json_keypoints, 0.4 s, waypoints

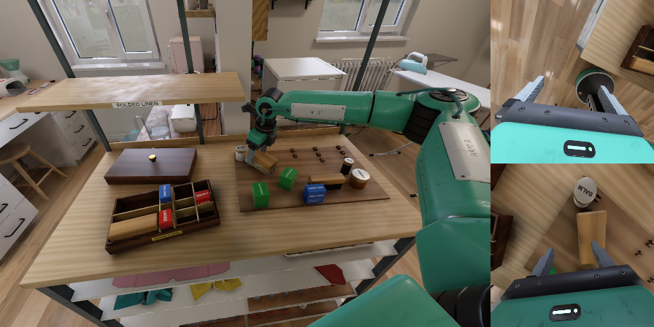R 661 -298 100, 17 9 -98, 51 -86 1, 75. L 512 438 268, 0 0 -100, 0 -100 0, 110. Base. Head -23 39. Camera 134 -33 540, 71 -30 -63, -38 -92 0
{"right": {"points": [639.7, -308.6, 217.5, 636.7, -257.5, 99.2, 684.4, -339.1, 100.5]}, "left": {"points": [512.6, 438.1, 387.8, 512.5, 373.0, 267.9, 512.4, 503.0, 267.7]}, "base": [0.0, 0.0, 0.000], "head": [-0.395, 0.682]}

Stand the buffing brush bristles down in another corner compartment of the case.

{"right": {"points": [675.2, -344.1, 219.1, 665.9, -295.1, 100.1, 707.5, -380.0, 99.5]}, "left": {"points": [512.8, 438.4, 387.7, 512.7, 373.2, 267.8, 512.7, 503.2, 267.6]}}
